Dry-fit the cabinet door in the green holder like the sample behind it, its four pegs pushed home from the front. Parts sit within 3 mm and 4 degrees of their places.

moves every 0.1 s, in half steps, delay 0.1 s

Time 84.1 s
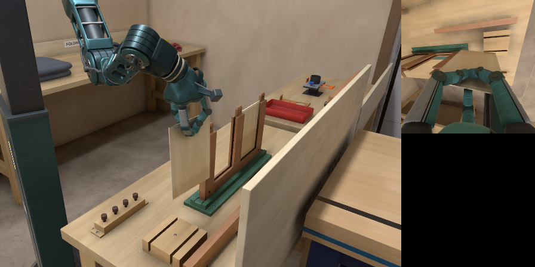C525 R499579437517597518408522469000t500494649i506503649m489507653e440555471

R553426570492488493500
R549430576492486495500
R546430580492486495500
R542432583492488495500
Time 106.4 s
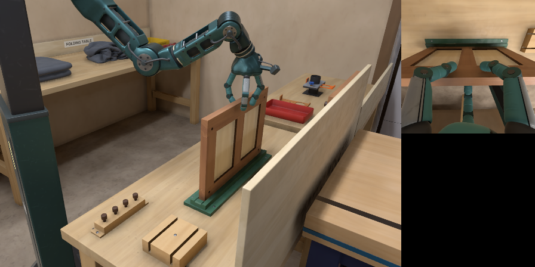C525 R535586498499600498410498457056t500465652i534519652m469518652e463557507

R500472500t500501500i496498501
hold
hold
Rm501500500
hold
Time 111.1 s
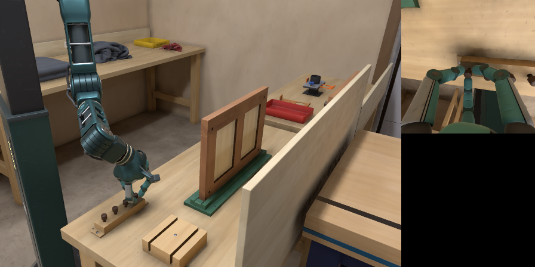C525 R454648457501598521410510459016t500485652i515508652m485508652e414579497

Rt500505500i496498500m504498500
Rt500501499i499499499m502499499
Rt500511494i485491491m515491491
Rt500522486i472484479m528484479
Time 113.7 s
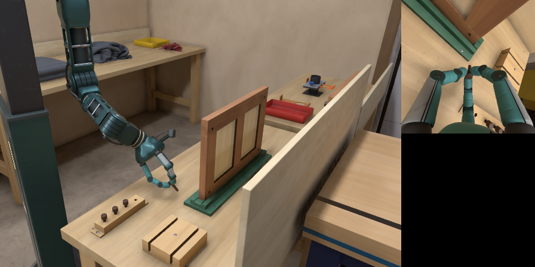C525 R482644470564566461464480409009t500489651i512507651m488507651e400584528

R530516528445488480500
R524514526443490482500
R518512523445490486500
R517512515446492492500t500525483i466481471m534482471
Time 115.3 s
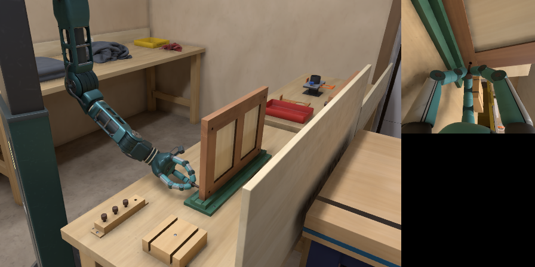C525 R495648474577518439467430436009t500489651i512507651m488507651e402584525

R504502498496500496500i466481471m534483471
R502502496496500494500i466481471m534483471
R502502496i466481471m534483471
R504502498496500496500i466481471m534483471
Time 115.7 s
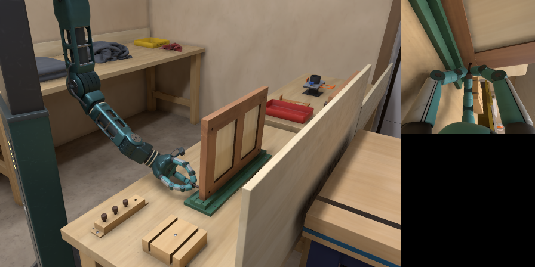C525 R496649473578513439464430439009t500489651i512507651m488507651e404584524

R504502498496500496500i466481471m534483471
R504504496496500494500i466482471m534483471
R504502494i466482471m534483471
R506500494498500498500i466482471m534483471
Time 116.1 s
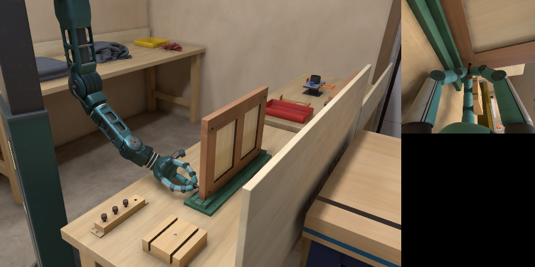C525 R497649472578509439461430440009t500489651i512507651m488507651e406584522

R508500495i466482471m534483471
R508500495i466482471m534483471
R506498496504498502500i466482471m534483471
R504496498504498504500i466482470m534483471
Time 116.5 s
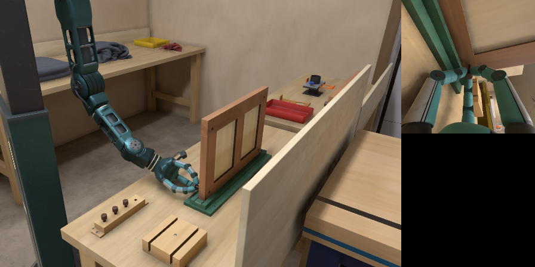C525 R499649471579509439461430440009t500489651i512507651m488507651e407584521

R504496496504500506500i466482470m534483471
R506496496504500506500i466482470m534483471
R506494496504500504500i466482471m534483471
R508496495502500504500i466482471m534483471
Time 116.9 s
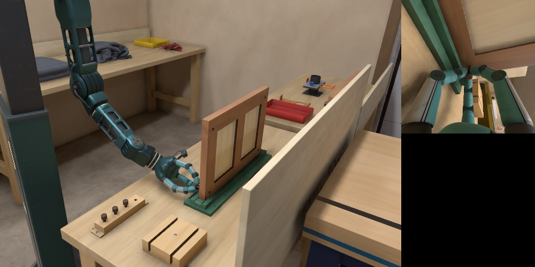C525 R499649471578514440465430438009t500489651i512507651m488507651e406584522

R511498493i466482471m534483471
R513498491502500502500i466482471m534483471
R517498489i466482471m534483471
R519500485i466482471m534483471
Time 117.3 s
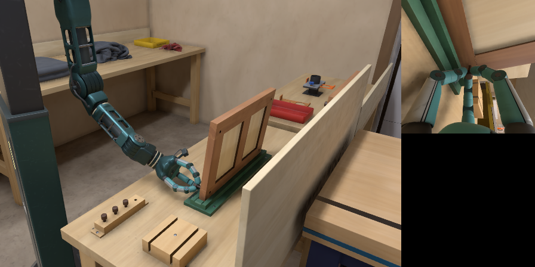C525 R500648471578517440466430437008t500489651i512507651m489507651e406584522

R521500483i466482471m535483471
R519500485i466482471m535483471
Ri466482472m535484471
Ri466482472m535484471
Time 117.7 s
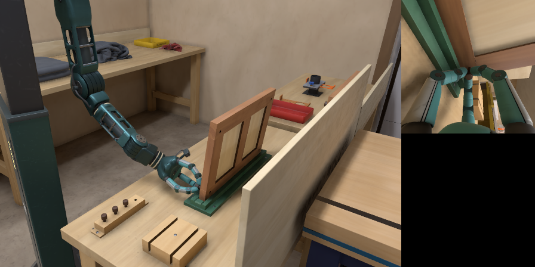C525 R501648470578517440466430437008t500489651i512507651m489507651e408584521

Ri466482472m535484471
Rt500522486i469484475m532485475
R506498496t500511495i484492491m516493491
R502496502t500499500i499500500m501500500
R500496502i501500500m499500500
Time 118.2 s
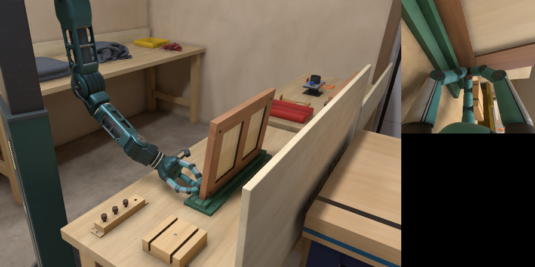C525 R501648470578517440466430437010t500489651i512507651m488507651e407584521

Rt500498500i501501500m499500500
R496498504t500499499i501501499m499500499
R489498509t500499499
R483500513
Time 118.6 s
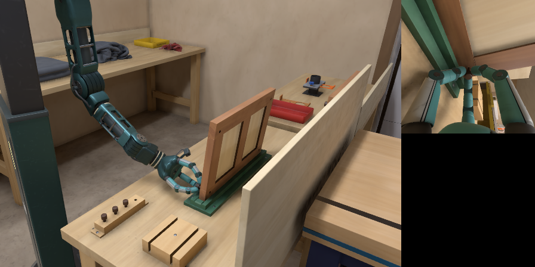C525 R501648470578517440466430437015t500486651i514508651m485508652e406584522

R481500513
R483500511
R485498509t500498501i501500501m499500500
R490500505t500497501i501501501
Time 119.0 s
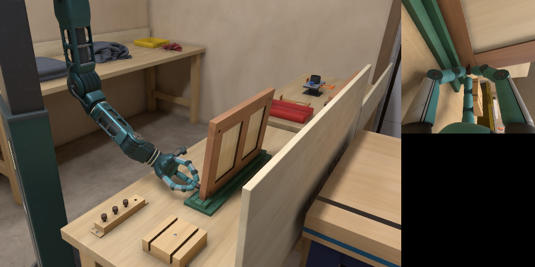C525 R497648473578517440466430437015t500485651i514508651m486508651e402584524

Rt500497501m499501501
Rt500497501i501501501
hold
hold
hold
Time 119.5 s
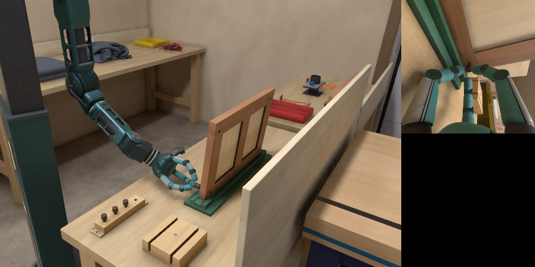C525 R496648473578517440466430437020t500481652i516509652m484509652e402584525

Rt500504500i497498500m503498500
Rt500505500i496498500m504498500
Rm504498500
Rt500505500i496498500m504498500
Rt500505500i496498500m504498500
Rt500505500i496498500m504498500
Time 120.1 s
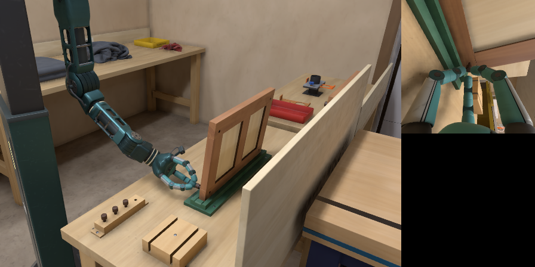C525 R496648473578517440466430437009t500487652i512507652m488507652e402584525

Rt500505500i496498500m504497500
Rt500505500i496497500m504497500
Rt500504500i496497500m505497500
R506500496t500502499i498499499m502499499
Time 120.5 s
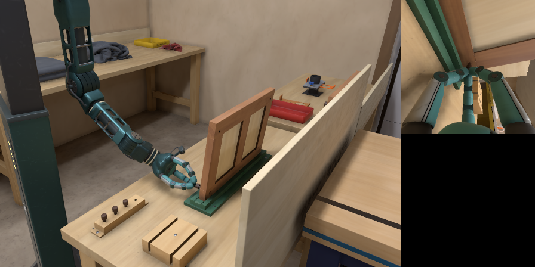C525 R496648473578517440466430437001t500492653i508505653m492505653e402584525

R511498493t500505498i494497497m506496497
R513498491t500506497i494496496m507496496
R515498491
R519498487
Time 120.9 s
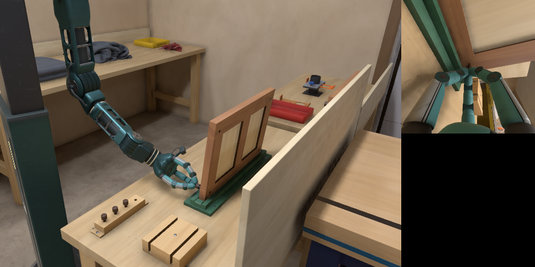C525 R497647472578517440466430437000t500493653i507504652m493504653e403584524

R523498484i495497498
R525500482
R525500482t500505498m505497498
R525498482
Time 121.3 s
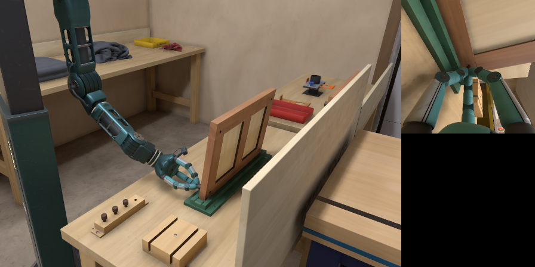C525 R499648471578517440466430437000t500493653i507504652m493504653e406584522

R523498484
Rt500505497m505497497
hold
Rt500504497i496498498
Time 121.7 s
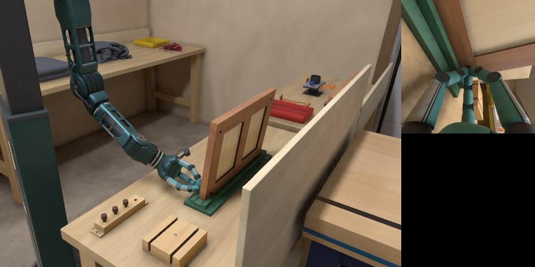C525 R501648470578517440466430437000t500492653i506504652m493504652e407584521

hold
R509498493t500503498i497498498m504498498
R490498505t500498499i502501499m499501499
R469496516504502498500t500489500i510506501m491505500
R453492517522508498500t500485500i513508500m487508500
R450484504538514495500
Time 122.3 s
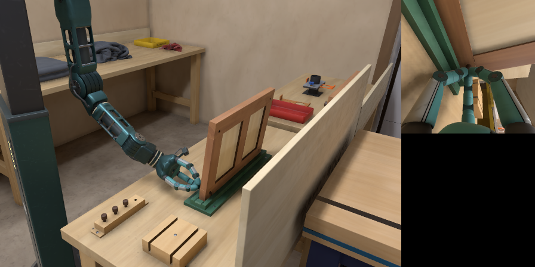C525 R497648472578518440465432435008t500487652i511506652m490506652e401584525

R452482493550516498500
R457486483554516504500
R462486477555516510500i501500500m499500500
R460488475555516514500
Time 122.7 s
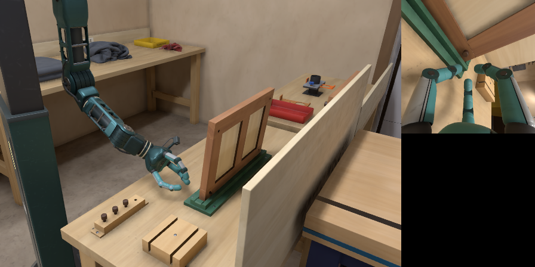C525 R487645470571540442457458420030t500477652i520512652m480512653e397584530

R454484471553516518500t500501500i499500500
R450480468551518520500m501500500
R446478466550520524500
R446476464550520526500
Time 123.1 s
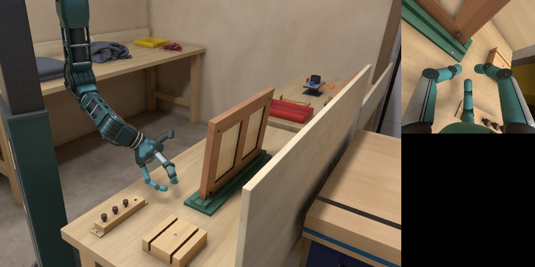C525 R477642464557568455451484414029t500478652i520511652m480511653e400584528

R449476462548522526500
R450478464546526525500
R452478469546528525500
R456480471546530525500
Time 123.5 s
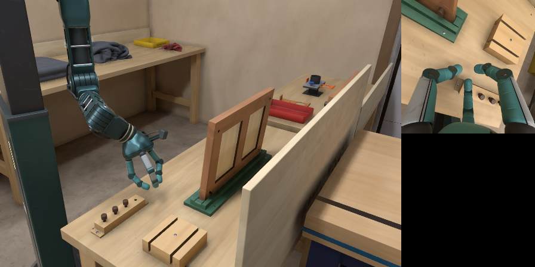C525 R465638458537589474438503422028t500478652i520511652m481511653e406584517

R458482473544530525500
R460484475542532527500
R462484475542532527500
R464486475540530527500
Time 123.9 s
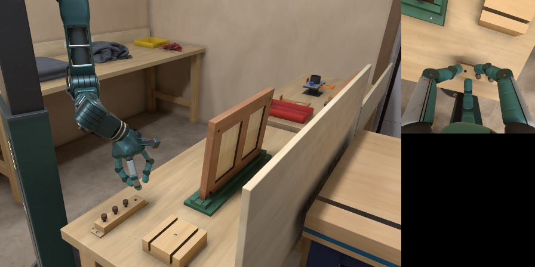C525 R456634453516599498421512440028t500478652i520511652m481511653e410581503

R466496477536528525500
R473512484527522520500
R484528493515512513500
R496534500
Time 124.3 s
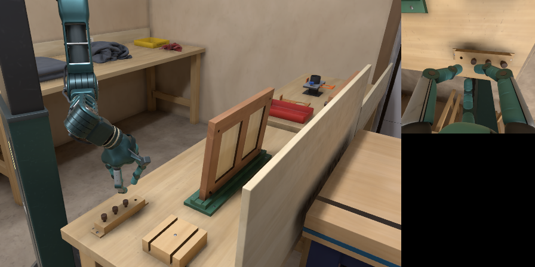C525 R449635449502598520410511458028t500478652i520511652m481511653e412578493

R500524502
hold
R500500500
hold
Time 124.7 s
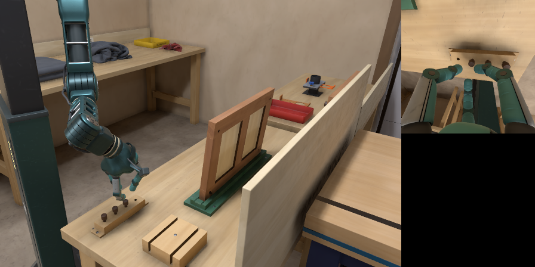C525 R449639449501598521409510459028t500478652i520511652m481511653e413578493

hold
hold
R502500500
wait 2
R500522498
R498542496498500498500
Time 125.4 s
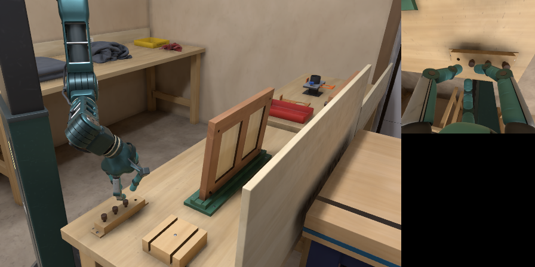C525 R449640449501598521410510459028t500478652i520511652m481511653e413578493

R498548496
R500540498
R500524498
R500508500
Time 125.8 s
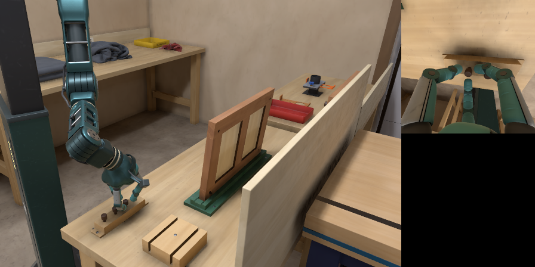C525 R449648449502598520410511459028t500478652i520511652m481511653e413577491

hold
hold
Rt500503500i498499500m503499500
Rt500505500i496498500m504497500
Rt500505500
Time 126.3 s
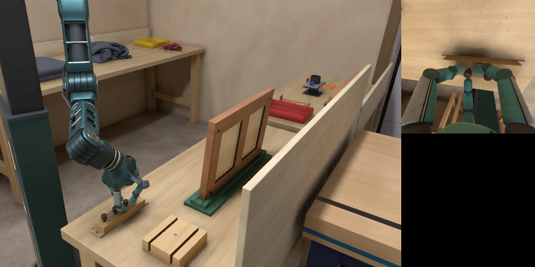C525 R449648449502598520410511459024t500480652i518511652m482510653e413577491

Rt500505500i496498500m505497500
Rt500505500i496498500m505497500
Rt500505500i496498500
Rt500505500i496498500m505497500
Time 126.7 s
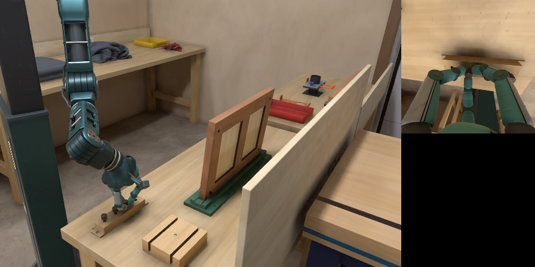C525 R449648449502598520410511459014t500486653i514508653m487508653e413577491

Rt500505498i494496497m507496496
Rt500516491i480488487m521488486
Rt500525482i468482474m532481472
Rt500528480i466480470m535480469
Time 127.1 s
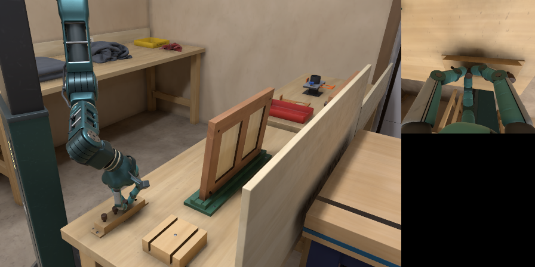C525 R449648449502598520410511459009t500489652i513507652m489506652e413577491

hold
Rt500526482
Ri467481472
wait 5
R498496498
hold
hold
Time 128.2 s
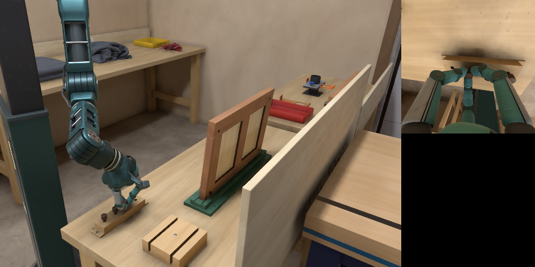C525 R449648449502598520410511459009t500489651i512507651m489506652e413577491

R500474498
R502452502500498500500
R519442521494488502500
R541446543486478505500
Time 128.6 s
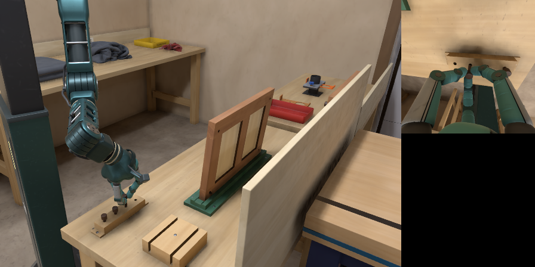C525 R450640450501598518411509455009t500489651i513507651m489506652e413578494

R561458567480468505500
R573472579474464504500
R578480584472462500500
R578482582470464498500
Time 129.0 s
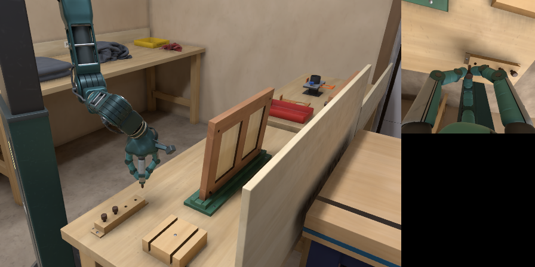C525 R464633464496600500425497434009t500489651i513507651m489506652e415582507

R576482582470466494500
R576480582471468490500
R576478582473470486500
R574478582473472486500t500525483i466482471m535481469
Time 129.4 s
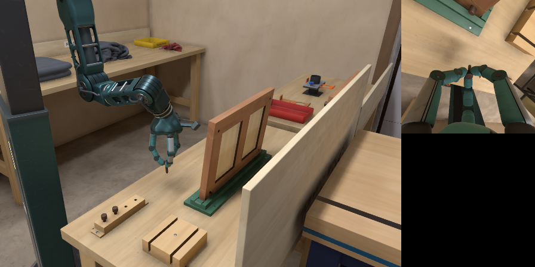C525 R481629481504597478441484421009t500489651i513507651m489506652e414583516

R574478582473472484500i466482471m535482469
R574478582473472482500i466482471m535482469
R572476583473472480500i466482471m535482469
R568474583471472482500i466482471m535482470
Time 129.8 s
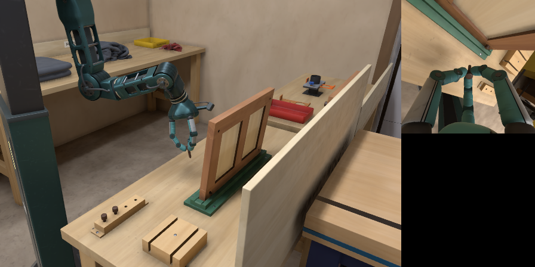C525 R497624497521590461455473415009t500489651i513507651m489506652e414584521

R568472585471474482500i466482471m535482470
R568472585471476482500i466482471m535482469
R566472585471476480500i466482471m535482469
R566470585469476480500i466482471m535482469
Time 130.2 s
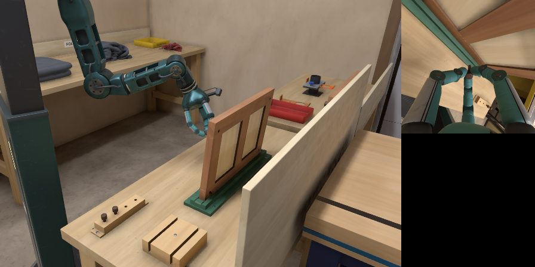C525 R511618515540575448466460415009t500489651i513507651m489506652e418583525

R564470585469478480500i466482471m535482469
R564468587469478480500i466482471m535482469
R562468587468478478500i466482471m535482469
R562468585468480478500i466482471m535482469
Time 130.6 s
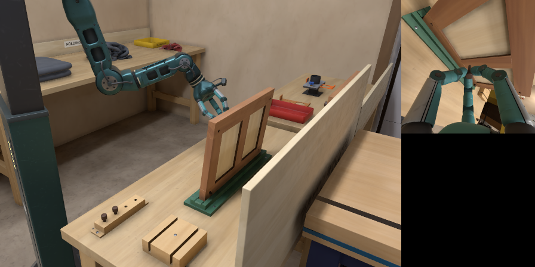C525 R526611532559555441472445422009t500489651i513507651m489506652e425581532

R558472580470480478500i466482471m535482469
R555474574471480480500i466482471m535482469
R540480557477484484500i466482471m535482469
R525486538485490489500i466482471m535482469
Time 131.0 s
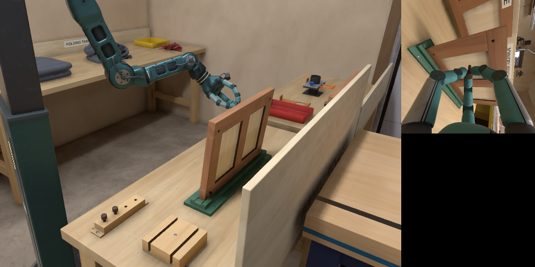C525 R537605548573533440473433431009t500489651i513507651m489506652e432578539

R511494519492494493500i466482471m535482469
Ri466482471m535482469
R500500500i465482471m535482469
Ri465482471m535483470
